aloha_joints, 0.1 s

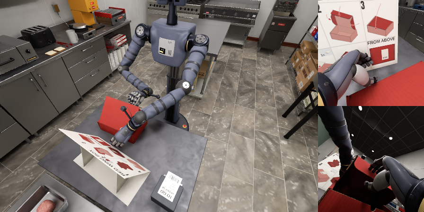R joints 33 23 -86 97 -81 -80 107, 526 -12 160, 97 7 -24, 24 1 97, 38, tips 15 19 124, 21 72 126, 4 71 125, -13 75 122, -27 76 109. L joints 63 8 -68 38 73 -32 31, 745 5 78, 0 -56 -83, -100 0 0, 42, tips 14 -18 124, 21 -74 125, 4 -74 125, -13 -75 122, -27 -77 109. Torso joints 822. Base. Camera 1053 475 845, -62 -35 -70, -50 87 0
[1.096, 0.141, -1.186, 0.667, 1.273, -0.556, 0.545, 0.43, 0.014, -0.018, 0.124, 0.021, -0.074, 0.125, 0.004, -0.074, 0.125, -0.013, -0.075, 0.122, -0.027, -0.077, 0.109, 0.577, 0.400, -1.507, 1.695, -1.413, -1.396, 1.868, 0.39, 0.015, 0.019, 0.124, 0.021, 0.072, 0.126, 0.004, 0.071, 0.125, -0.013, 0.075, 0.122, -0.027, 0.076, 0.109, 0.822, 0.000, 0.000, 0.000]

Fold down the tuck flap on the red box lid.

[1.092, 0.139, -1.187, 0.663, 1.271, -0.547, 0.542, 0.45, 0.013, -0.016, 0.124, 0.021, -0.075, 0.125, 0.004, -0.073, 0.125, -0.013, -0.075, 0.122, -0.027, -0.076, 0.109, 0.584, 0.434, -1.443, 1.878, -1.214, -1.344, 1.671, 0.39, 0.015, 0.019, 0.124, 0.021, 0.074, 0.125, 0.005, 0.071, 0.125, -0.013, 0.075, 0.122, -0.028, 0.076, 0.109, 0.822, 0.000, 0.000, 0.000]
